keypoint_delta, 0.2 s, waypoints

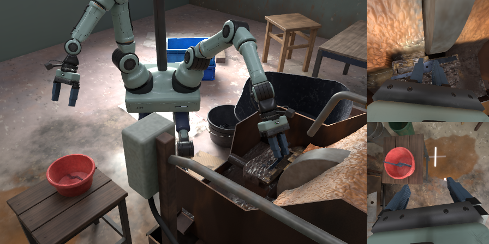R -501 714 1170, -22 87 -45, -84 7 53, 94. L 342 756 883, 28 79 -54, -89 0 -46, 25. Camera 1007, 0 58 82, 100 0 0

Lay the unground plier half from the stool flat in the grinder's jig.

R500500500 L502508494522500510479500488
